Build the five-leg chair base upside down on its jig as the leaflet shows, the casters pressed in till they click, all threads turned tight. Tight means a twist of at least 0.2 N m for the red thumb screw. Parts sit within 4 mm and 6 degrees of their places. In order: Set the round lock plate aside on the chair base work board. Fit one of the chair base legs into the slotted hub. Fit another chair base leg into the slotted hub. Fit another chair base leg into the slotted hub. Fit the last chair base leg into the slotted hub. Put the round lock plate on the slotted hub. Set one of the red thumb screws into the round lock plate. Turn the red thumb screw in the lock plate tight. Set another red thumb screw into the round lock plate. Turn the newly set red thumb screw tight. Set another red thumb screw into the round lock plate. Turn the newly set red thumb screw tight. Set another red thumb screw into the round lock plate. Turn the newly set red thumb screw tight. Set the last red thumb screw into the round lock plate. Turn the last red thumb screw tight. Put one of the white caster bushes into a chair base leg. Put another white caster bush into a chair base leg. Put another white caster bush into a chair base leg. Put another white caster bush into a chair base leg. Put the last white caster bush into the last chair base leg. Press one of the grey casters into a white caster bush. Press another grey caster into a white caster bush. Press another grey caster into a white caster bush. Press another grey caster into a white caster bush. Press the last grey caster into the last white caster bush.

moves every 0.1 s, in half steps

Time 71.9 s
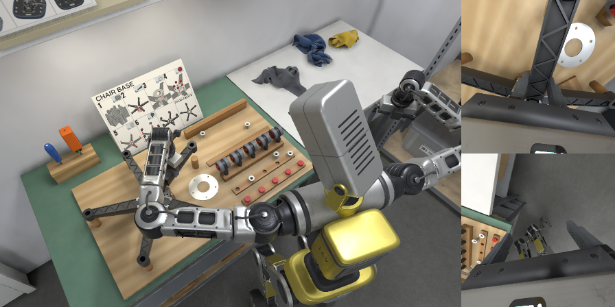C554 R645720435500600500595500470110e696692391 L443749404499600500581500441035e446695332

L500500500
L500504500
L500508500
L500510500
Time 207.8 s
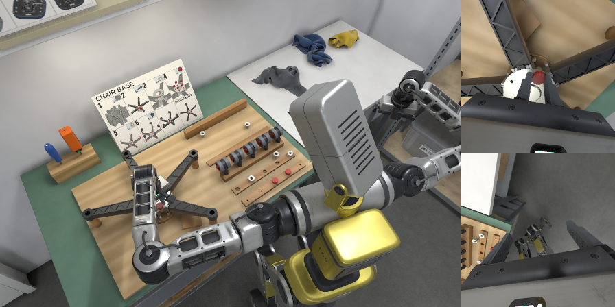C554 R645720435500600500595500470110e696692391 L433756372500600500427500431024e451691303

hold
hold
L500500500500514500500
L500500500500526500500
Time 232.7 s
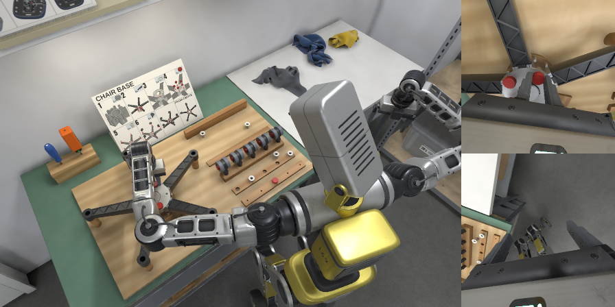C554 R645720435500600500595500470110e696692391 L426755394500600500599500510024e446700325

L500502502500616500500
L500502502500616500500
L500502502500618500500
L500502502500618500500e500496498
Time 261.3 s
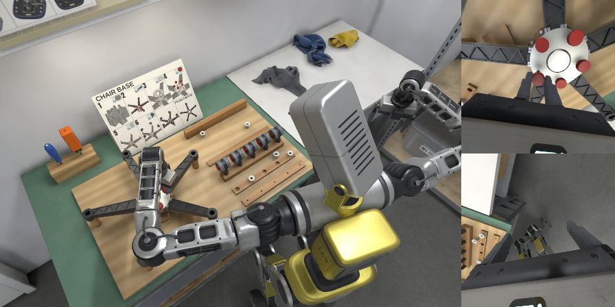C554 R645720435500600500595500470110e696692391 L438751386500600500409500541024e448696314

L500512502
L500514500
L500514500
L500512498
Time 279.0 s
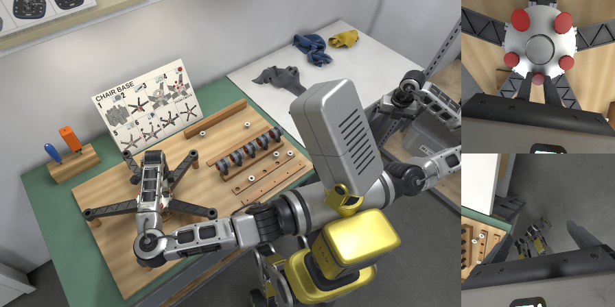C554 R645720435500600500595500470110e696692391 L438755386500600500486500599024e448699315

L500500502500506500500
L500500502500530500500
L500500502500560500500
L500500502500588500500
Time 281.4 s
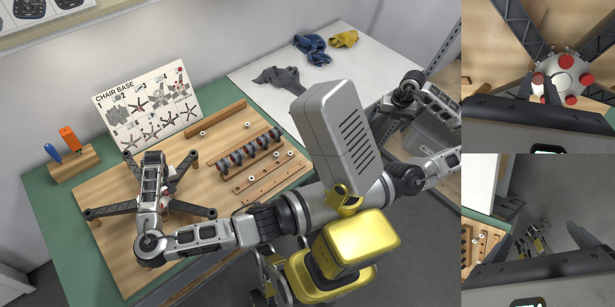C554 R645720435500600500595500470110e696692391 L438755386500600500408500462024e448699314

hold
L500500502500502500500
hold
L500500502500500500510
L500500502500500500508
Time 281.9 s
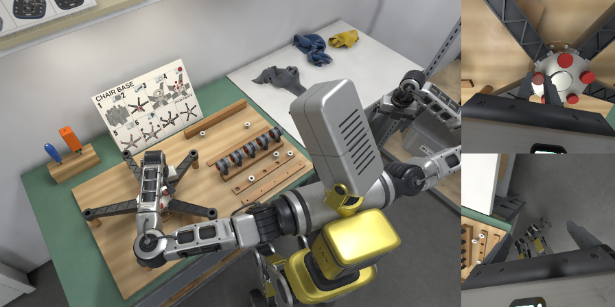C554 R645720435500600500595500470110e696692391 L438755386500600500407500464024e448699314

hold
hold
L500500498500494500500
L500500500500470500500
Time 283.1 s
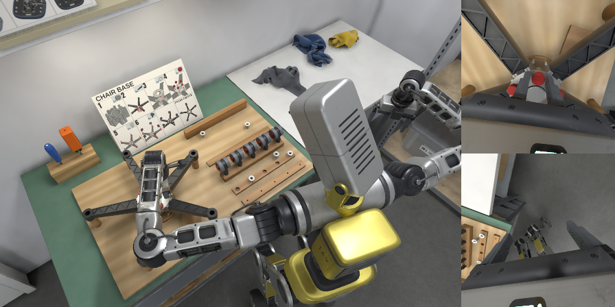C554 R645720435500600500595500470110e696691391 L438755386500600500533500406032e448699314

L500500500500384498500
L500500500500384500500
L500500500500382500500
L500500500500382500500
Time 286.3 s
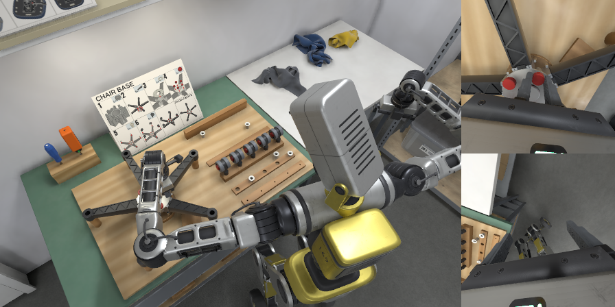C554 R645720435500600500595500470110e696691391 L438756386500600500550500413024e448699315

L500502502500618500500
L500502502500620500500
L500502502500620500500
L500502502500618500500
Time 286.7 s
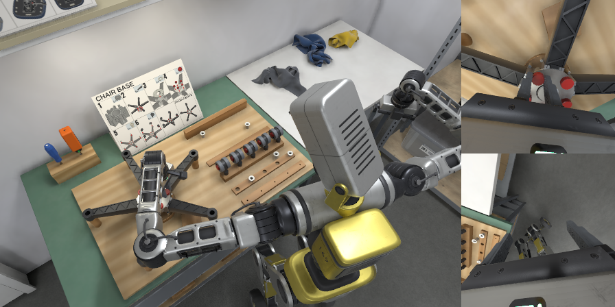C554 R645720435500600500595500470110e696691391 L438756386500600500453500411024e448699314

L500502502500614500500
L500502502500590500500
L500502502500560500500
L500502502500532500500
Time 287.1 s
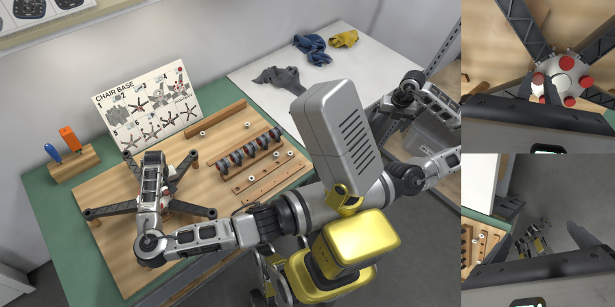C554 R645720435500600500595500470110e696691391 L438756386500600500409500459024e448699314

hold
hold
L500500502500500500510
L500502502500500500508
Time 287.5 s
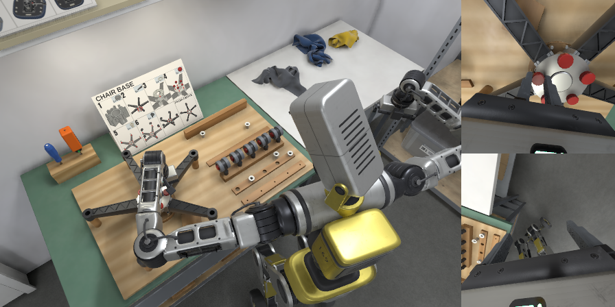C554 R645720435500600500595500470110e696691391 L438756386500600500407500463031e448699314

hold
L500500500
L500500500500496500500
L500500500500472500500
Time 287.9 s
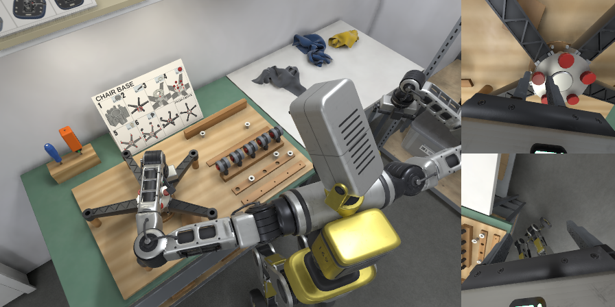C554 R645720435500600500595500470110e696691391 L438756386500600500408500462032e448700315

L500500500500440500500
L500500500500412500500
L500500500500394500500
L500500500500384500500e498494500
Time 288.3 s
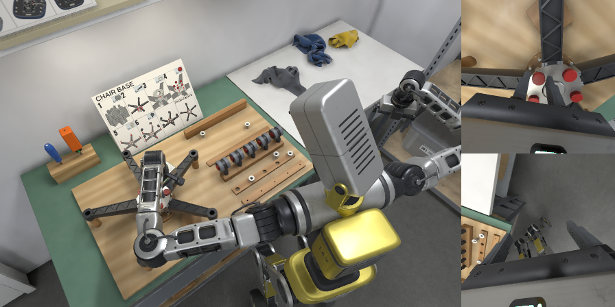C554 R645720435500600500595500470110e696691391 L438756386500600500447500415032e448700315

L500500500500382500500
L500498500500382500500
L500500498500384500500
L500500500500384500500
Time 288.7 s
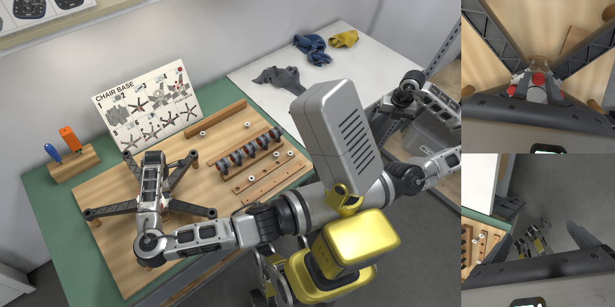C554 R645720435500600500595500470110e696691391 L438756386500600500533500406032e448699314

L500500500500382500500
L500500500500382500500
L500500500500384500500
L500500500500384498500
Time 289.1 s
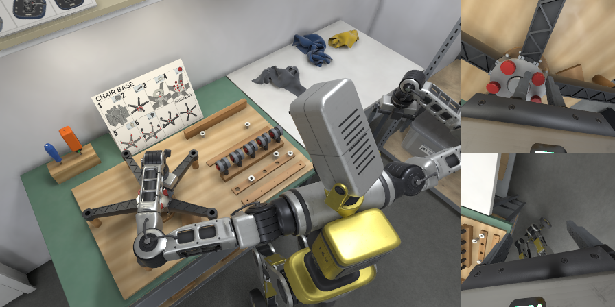C554 R645720435500600500595500470110e696691391 L438756386499600500594501467032e448699314

L500500500500382498500
L500500500500382500500
L500500500500382500500
L500500500500384500500
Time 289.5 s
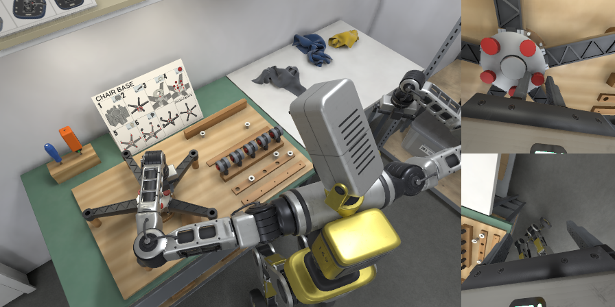C554 R645720435500600500595500470110e696691391 L438756386500600500585500553032e448699314

L500500500500384500500
L500500500500382500500
L500500500500388500500
L500500500500412500500
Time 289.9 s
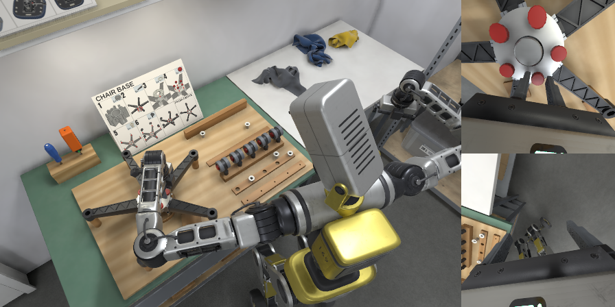C554 R645720435500600500595500470110e696691391 L438756386500600500513500599032e448699315

L500500500500442500468
L500500500500472500500
hold
hold
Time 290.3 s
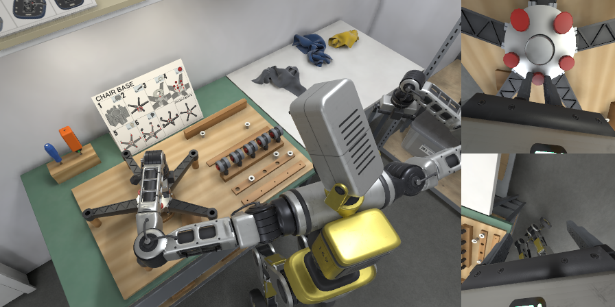C554 R645720435500600500595500470110e696691391 L438756386500600500486500599024e448699315

L500500502500504500500
L500500502500528500500
L500500502500556498500
L500500502500584498500
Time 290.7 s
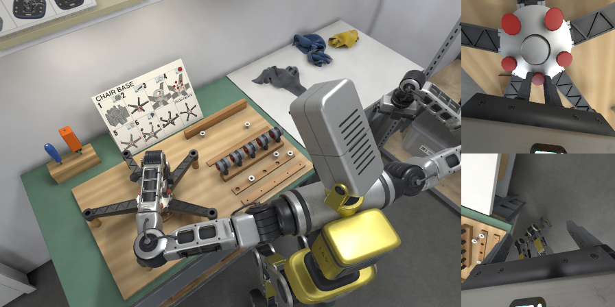C554 R645720435500600500595500470110e696691391 L438756386500600500507500600024e448700315

L500500502502604500500
L500500502502612500500
L500500502500612500500
L500500502500610500500
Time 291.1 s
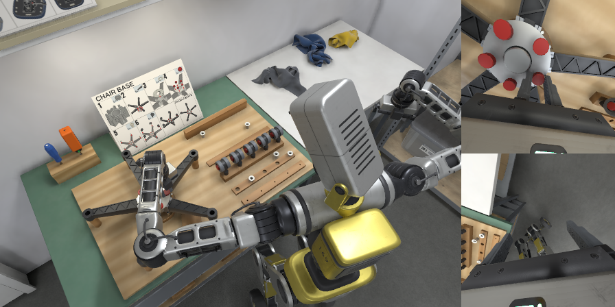C554 R645720435500600500595500470110e696691391 L438756386500600500578500563024e448700315

L500500502500610500500
L500500502500610500500
L500500502500612500500
L500500502500612498500
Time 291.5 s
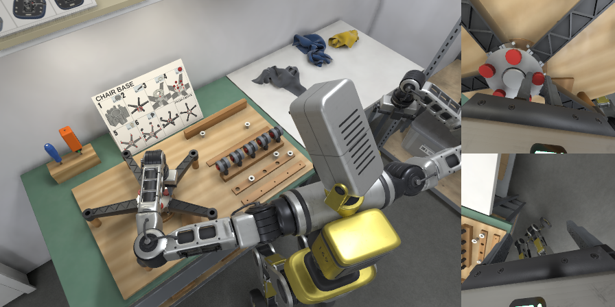C554 R645720435500600500595500470110e696691391 L438756386500600500599500484024e448700315

L500500502500610498500
L500500502500610500500
L500500502500612500500
L500500502500612500500
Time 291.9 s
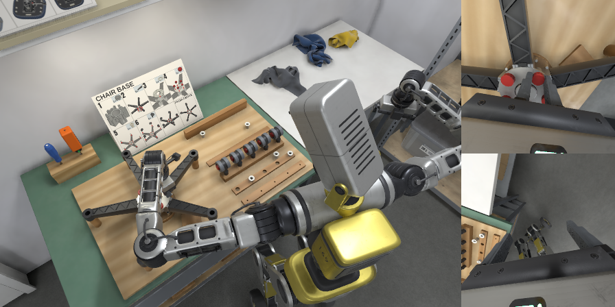C554 R645720435500600500595500470110e696691391 L438756386500600499554500416024e448700315

L500500500502612500500
L498500502502612500500
L498500502500614500500
L500500502500614500500
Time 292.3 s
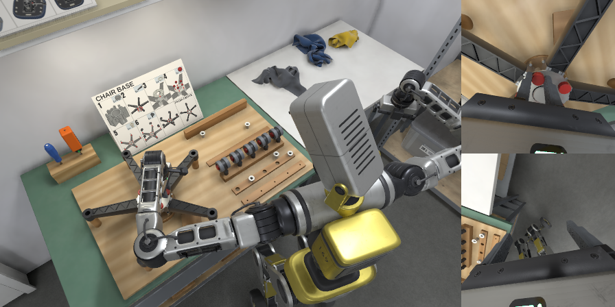C554 R645720435500600500595500470110e696691391 L438756386500600500473500404025e448700315

L500500502500608500500
L500500502500584500500
L500500500502558500500
L502500500502530500500
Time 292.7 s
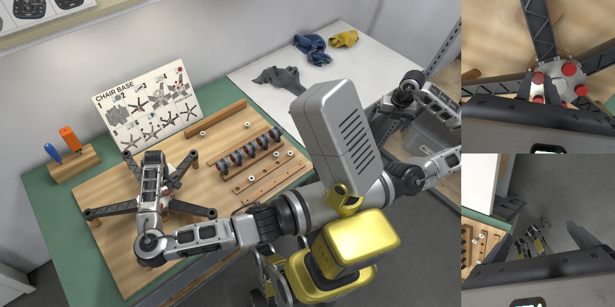C554 R645720435500600500595500470110e696691391 L438756386500600500421500438024e448699314

hold
hold
L500500500498514500500
L500502500498526500500
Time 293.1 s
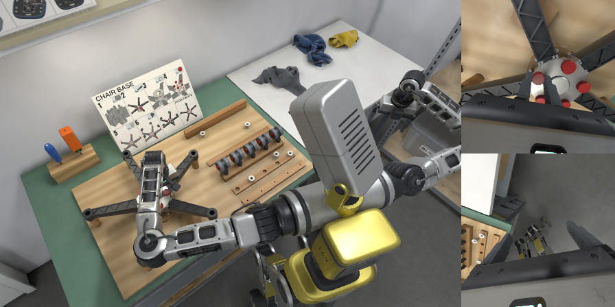C554 R645720435500600500595500470110e696691391 L438756386500600500417500444024e448700315

L500502500500532500500
L502502500500530498500
L502502500500518500500
L500502500500508500500
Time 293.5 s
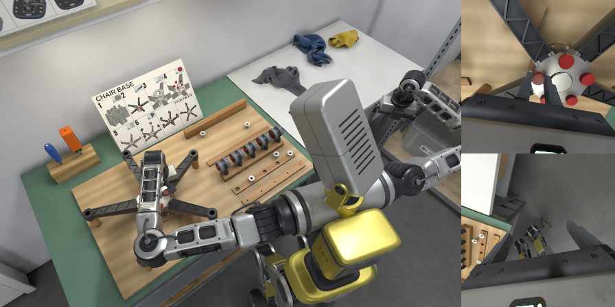C554 R645720435500600500595500470110e696691391 L438756386500600500408500461024e448700315

hold
hold
L500502500500500500515
hold
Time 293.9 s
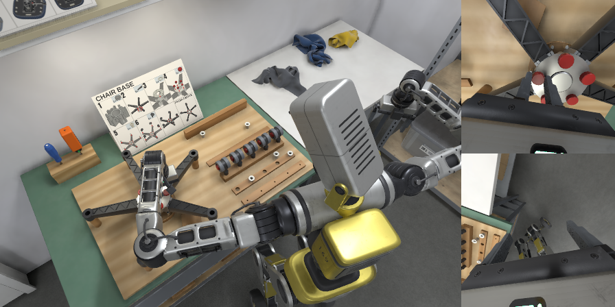C554 R645720435500600500595500470110e696691391 L438756386500600500408500462038e448700315

hold
hold
L500498500
L500490500
L502480504
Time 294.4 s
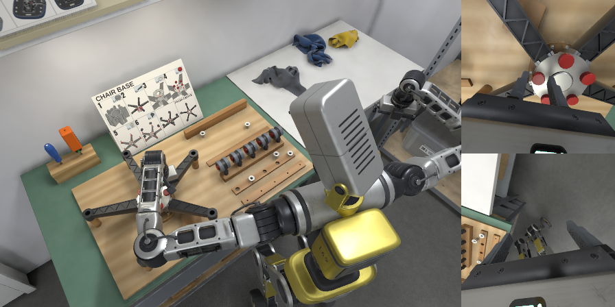C554 R645720435500600500595500470110e696691391 L438755386500600500408500462039e448699315

L506468521502498500500
L513464542504496502500
L522468571507494505500
L531474596509492507500
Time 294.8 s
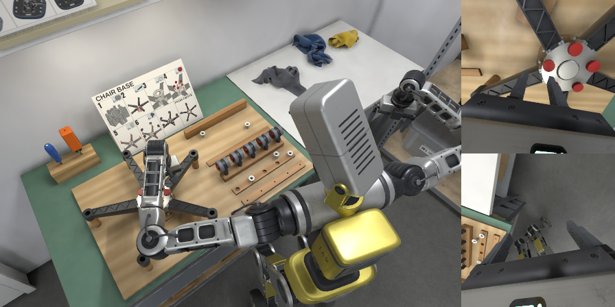C554 R645720435500600500595500470110e696691391 L441748395498600503409500459039e448707323

L539482615511492507500e510544610
L542488626513492508500e515522612
L541492630513490510500e521508611
L543500632513490510500e530504608
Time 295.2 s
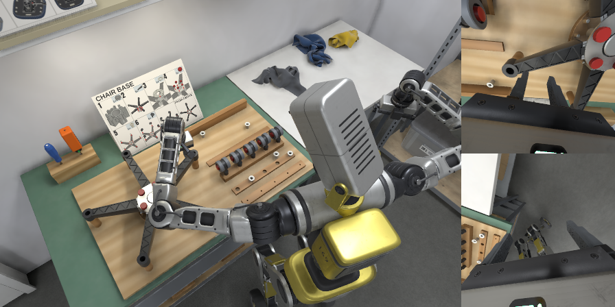C554 R645720435500600500595500470110e696691391 L450745422492599511412498453039e451714348

L543508632515490508500
L541514630515490508500
L542524628515490508500
L540534623515490508500
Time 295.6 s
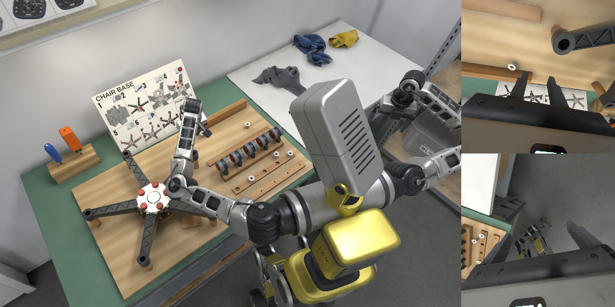C554 R645720435500600500595500470110e696691391 L460748451485597520416498446039e462715371

L532546604513492506500
L525552581512494503500
L516554554508496503500
L508552533506498503500
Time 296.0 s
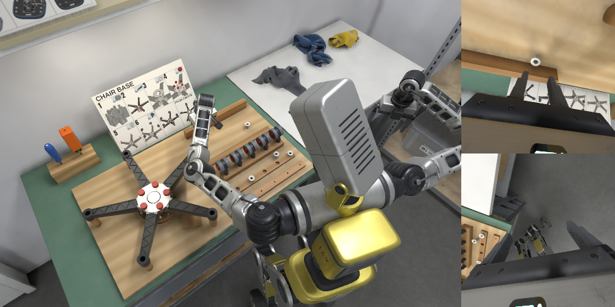C554 R645720435500600500595500470110e696691391 L466757469481595526419500442039e474716383

L502542516
L500528504
L500514500
hold
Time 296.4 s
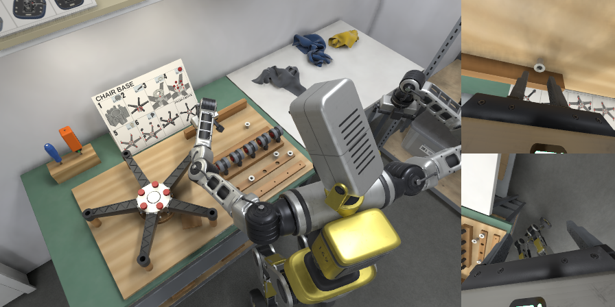C554 R645720435500600500595500470110e696691391 L467764471480594528419500442039e476718384

hold
hold
L500506500
L500512498
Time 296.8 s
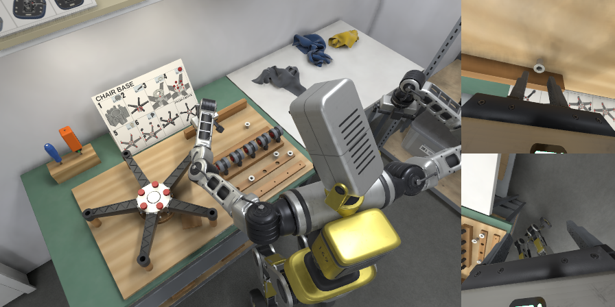C554 R645720435500600500595500470110e696691391 L467765471480594528419500442039e476718384

L502522498
L500530500
L500528500
L500520500
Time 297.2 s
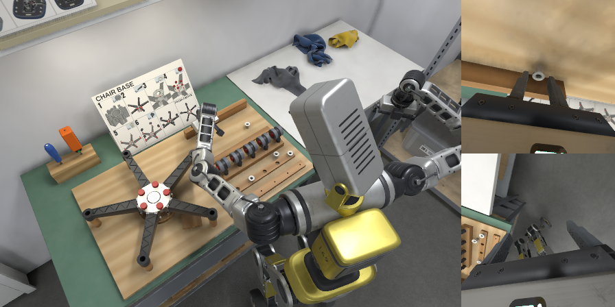C554 R645720435500600500595500470110e696691391 L467770471480594528419500442039e477721384

L500512500
L500506500
hold
L500500500500500500495
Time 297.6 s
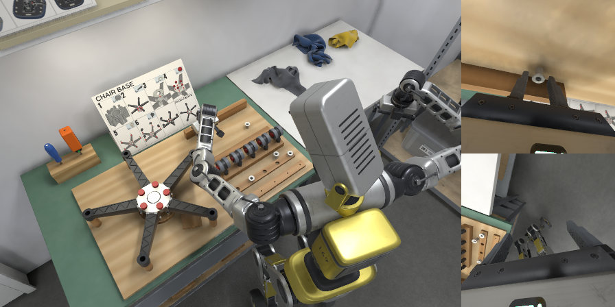C554 R645720435500600500595500470110e696691391 L467772471480594528419500442039e478721384

hold
L500500500500500500495
hold
L500500500500500500495
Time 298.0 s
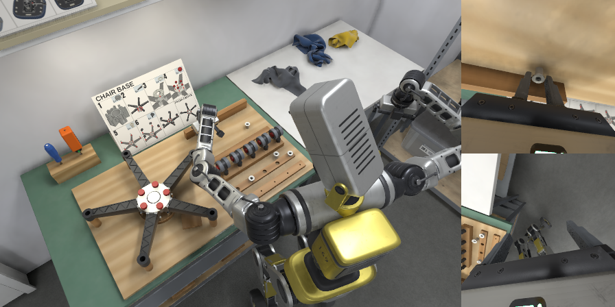C554 R645720435500600500595500470110e696691391 L467772471480594528419500442024e478721384

hold
L500500500500500500495
hold
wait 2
L500494500
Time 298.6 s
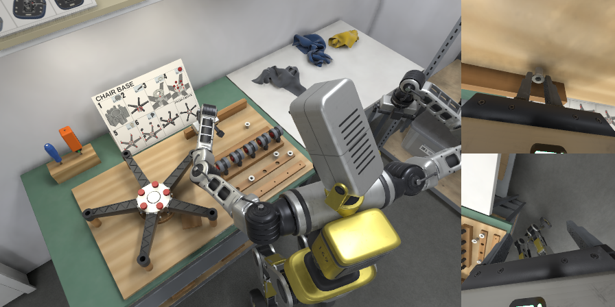C554 R645720435500600500595500470110e696691391 L467772471480594528419500442024e478721384

L500484500
L498470498
L496458496500498500500
L485446486500496500500
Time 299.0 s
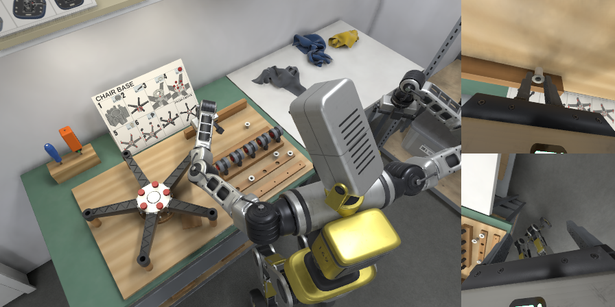C554 R645720435500600500595500470110e696691391 L466764470480594528419500441024e476719383

L475438471498492498500
L455440451498486498500
L441444435498482498500
L429454421498480498500
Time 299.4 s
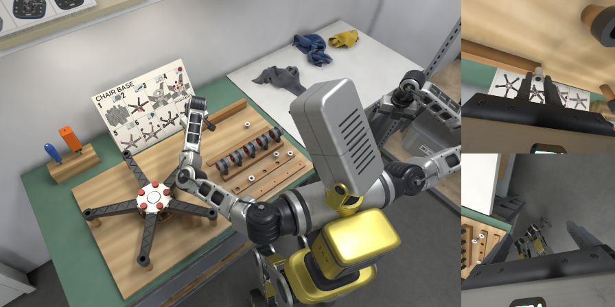C554 R645720435500600500595500470110e696691391 L455751459478594525426501432024e467716376

L421462414496478498500
L418470410496476498500
L416474408498476498500
L416478408498476498500
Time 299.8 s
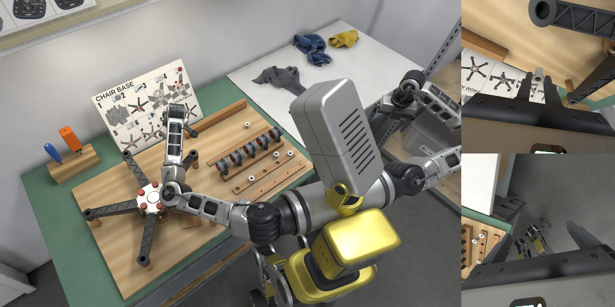C554 R645720435499600500595500470110e696691391 L439745441476595520438501422024e456714361

L416482408498474498500
L416486408498474500500
L414488406498476500500
L414490406498476500500
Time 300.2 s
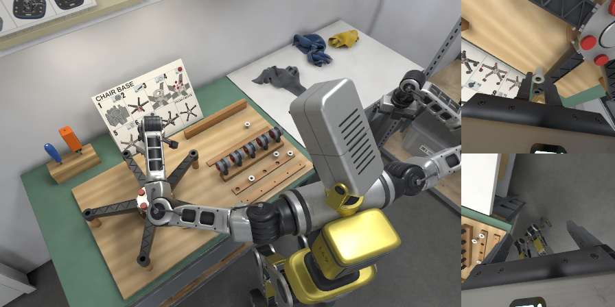C554 R645720435499600500595500470110e696691391 L420741420473595514454500411024e450711345

L414492408498474500500
L414496408500474502500
L416498406500476502500
L416498406500476502500
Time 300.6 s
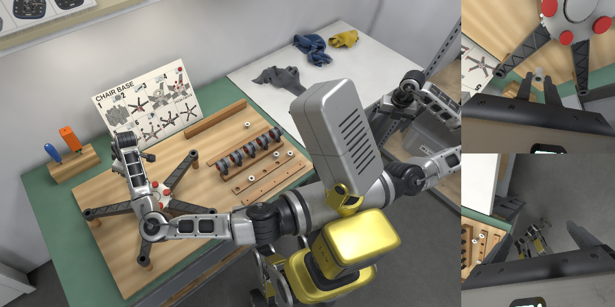C554 R645720435499600500595500470110e696691391 L399740397470595508474500403024e447706332

L414500408500474502500
L414504408500474504500
L416506408500476504500
L425506417500478504500
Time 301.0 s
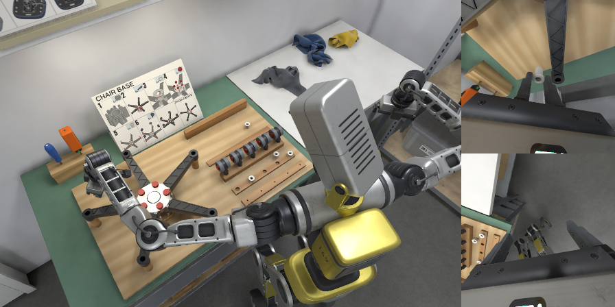C554 R645720435499600500595500470110e696691391 L382741379468595503491500400024e447703325

L438508430500482504500
L450510446500486504500
L462512459500488502500
L477512475500492502500
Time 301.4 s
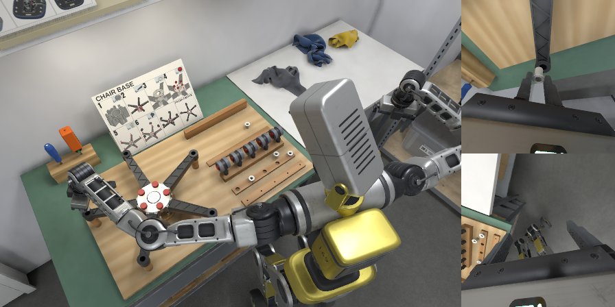C554 R645720435500600500595500470110e696691391 L370744366466594498504500400024e447702325

L487510486
L495506493
hold
hold
L500500500
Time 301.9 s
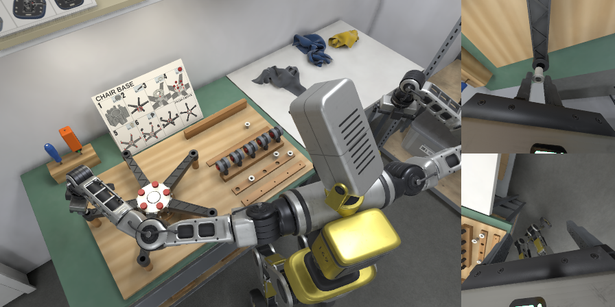C554 R645720435500600500595500470110e696691391 L369745364466594498504499400024e447703325

hold
L502502500
L502504498
L502508498
L502512500
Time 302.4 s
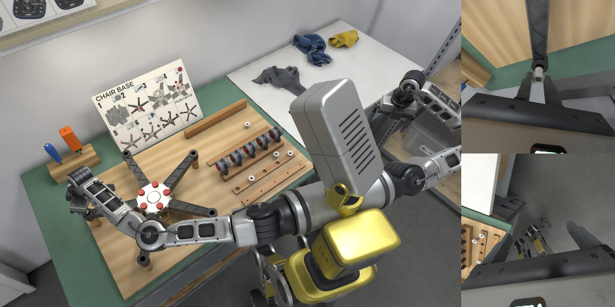C554 R645720435500600500595500470110e696691391 L369746364466594498504500400024e447703324

L500516500
L500518500
L500522500
L498524502
